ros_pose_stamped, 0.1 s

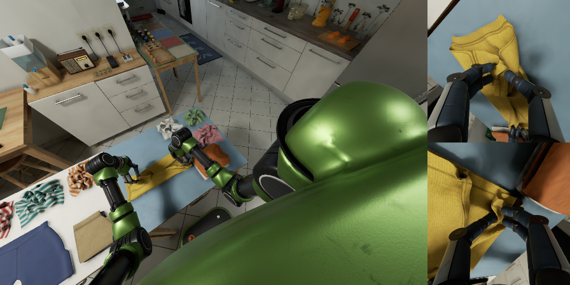R 481 -93 848, -27 2 -96, -80 -55 22, 9, tips 0 -13 144, 12 13 146, -12 13 146. L 542 166 863, -27 0 -96, 81 -54 -23, 18, tips 0 18 146, 12 -17 147, -12 -16 147. Base. Camera 90 -39 1637, 43 -31 -85, -58 -82 0
right_pose: {position: {x: 0.4814, y: -0.0926, z: 0.8481}, orientation: {x: 0.872, y: -0.469, z: -0.125, w: 0.058}}
right_gripper: {position: 0.0085}
right_thumb: {thumb_x: 0.0000, thumb_y: -0.0131, thumb_z: 0.1445}
right_index: {index_x: 0.0115, index_y: 0.0126, index_z: 0.1457}
right_middle: {middle_x: -0.0115, middle_y: 0.0126, middle_z: 0.1458}
left_pose: {position: {x: 0.5423, y: 0.1662, z: 0.8635}, orientation: {x: -0.869, y: -0.475, z: 0.120, w: 0.068}}
left_gripper: {position: 0.0178}
left_thumb: {thumb_x: 0.0000, thumb_y: 0.0184, thumb_z: 0.1458}
left_index: {index_x: 0.0115, index_y: -0.0166, index_z: 0.1468}
left_middle: {middle_x: -0.0115, middle_y: -0.0163, middle_z: 0.1465}
base: {forward: 0.0000, left: 0.0000, turn_left: 0.000}

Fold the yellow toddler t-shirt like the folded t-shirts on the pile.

right_pose: {position: {x: 0.4823, y: -0.0925, z: 0.8505}, orientation: {x: 0.872, y: -0.469, z: -0.125, w: 0.058}}
right_gripper: {position: 0.0200}
right_thumb: {thumb_x: 0.0000, thumb_y: -0.0181, thumb_z: 0.1455}
right_index: {index_x: 0.0115, index_y: 0.0166, index_z: 0.1467}
right_middle: {middle_x: -0.0115, middle_y: 0.0166, middle_z: 0.1468}
left_pose: {position: {x: 0.5410, y: 0.1667, z: 0.8657}, orientation: {x: -0.869, y: -0.475, z: 0.120, w: 0.068}}
left_gripper: {position: 0.0232}
left_thumb: {thumb_x: 0.0000, thumb_y: 0.0204, thumb_z: 0.1458}
left_index: {index_x: 0.0115, index_y: -0.0186, index_z: 0.1468}
left_middle: {middle_x: -0.0115, middle_y: -0.0193, middle_z: 0.1465}
base: {forward: 0.0000, left: 0.0001, turn_left: 0.000}
